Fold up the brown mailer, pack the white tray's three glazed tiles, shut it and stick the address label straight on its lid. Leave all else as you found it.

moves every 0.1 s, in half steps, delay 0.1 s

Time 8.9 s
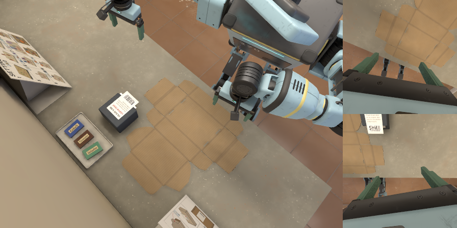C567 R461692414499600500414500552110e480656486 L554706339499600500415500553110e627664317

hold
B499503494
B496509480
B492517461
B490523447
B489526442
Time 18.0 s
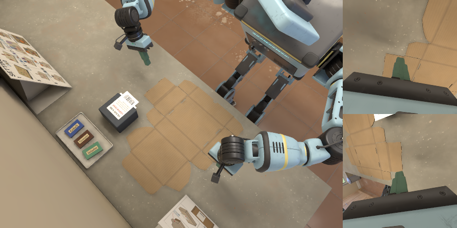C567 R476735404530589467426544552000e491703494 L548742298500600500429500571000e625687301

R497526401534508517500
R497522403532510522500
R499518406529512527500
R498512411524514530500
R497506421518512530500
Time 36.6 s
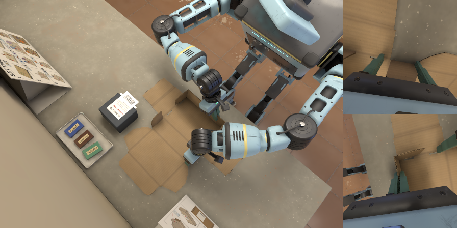C567 R549752350525592471428498431003e496710431 L527761311500600500428500430083e603694315

hold
L502492499
L502474501
L509460508
L517460514
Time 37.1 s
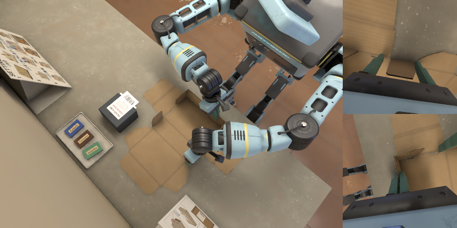C567 R550752350526592472428499430002e496710431 L527757311500600500428500430083e604693315

L517472516
L515480516
L516482518
L521478521e518476490
L525476526
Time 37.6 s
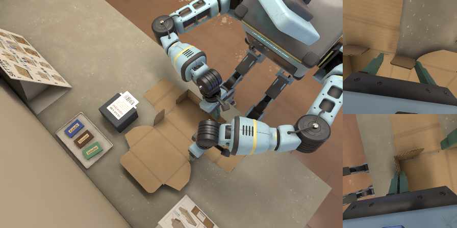C567 R550752351527592473429501429002e496710431 L531750315498600499428498430084e609688311

L530478530
L536486535
L539488538
L542498542
L541504540
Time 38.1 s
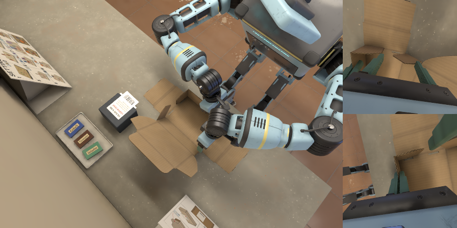C567 R551752351528592473429501429002e496710431 L539743322498600498428497430084e615682308

L538512536
L532518530505500494486
L521520521
L512520511503500497475
L503514503
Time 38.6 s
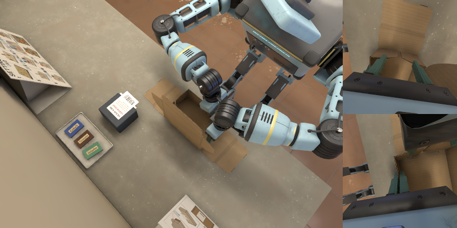C567 R551752351527592473429500430002e496710431 L546745330499600499428498430063e620681305

L500510500
hold
hold
R497500497501502502540 L500512500
R496496499501502502540 L500516500
R493482504501502502540
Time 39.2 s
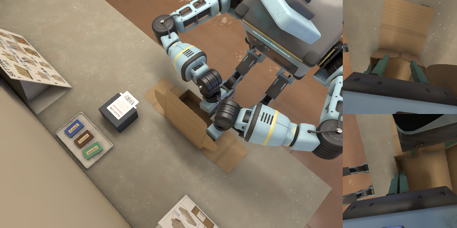C567 R550752351527592473429500430008e496710431 L546745330499600500428499430058e620682305

R488464510
R485448513
R477440520502504499500
R445450540508522498500e474464546
R412468562516542497500e467468575 Le496502501
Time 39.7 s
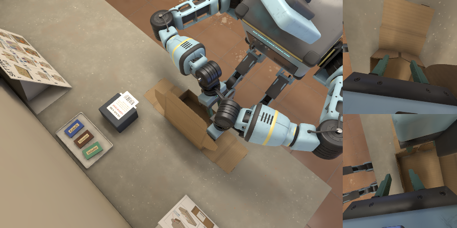C567 R547742354526593473427500431048e494704433 L546745330499600500428499430058e620682305

R394482572522556497500e470476587
R391488569522560497500e479480582
R390500565524564497500e484484578
R388510564522568497500
R388520559523568499500
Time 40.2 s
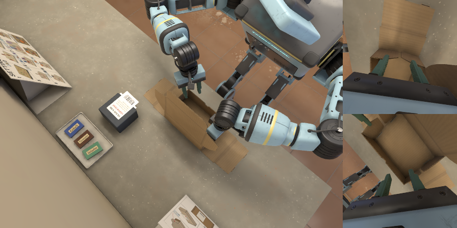C567 R520736372516596479404511476048e487698455 L546745330499600500428499430058e620681305

R388530557521568502500
R390536557520566502500
R392540556518566503500e500498542
R401542553518562505500
R410540548516556505500
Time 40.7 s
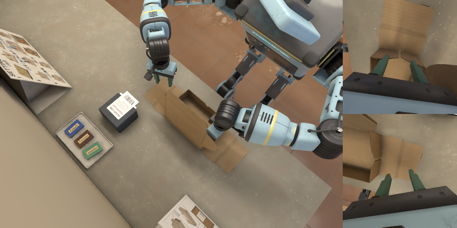C567 R491744389506599490409510540048e486698470 L546745330499600500428499430058e620681305

R427532543512546505500
R443522534508536506500
R470512520506520505500
R489506505502508501500
hold
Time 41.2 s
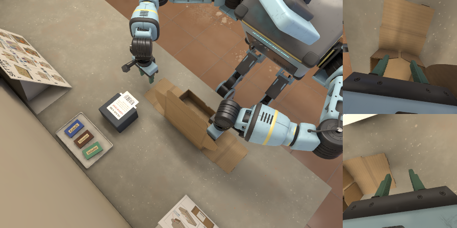C567 R474751399500600499430501572048e486699475 L546745330499600500428499430058e620681305

hold
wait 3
R499502496
hold
hold
hold
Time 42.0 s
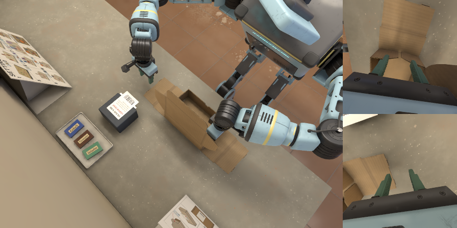C567 R474752399500600499431500572048e486699475 L546745330499600500428499430058e620681305

R492532502500496500500
R487562504500494500500
R490562503502496499500
R499540498
R505520494
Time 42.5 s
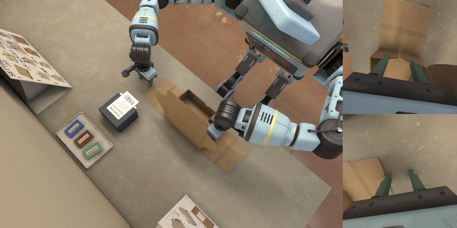C567 R472762400500600500429500570048e487703475 L546745330499600500428499430058e620681305

R508508491
R511508488e499498490
R514506485e499496490
R509504489
R508500491499498498500
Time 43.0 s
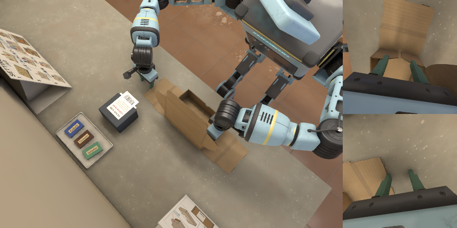C567 R473762399499600500429499570046e487703474 L546745330499600500428499430058e620681305

R508486491497498497500
R508470491
R508460491497500497500
R509458489496500495500
R512454486494500495500
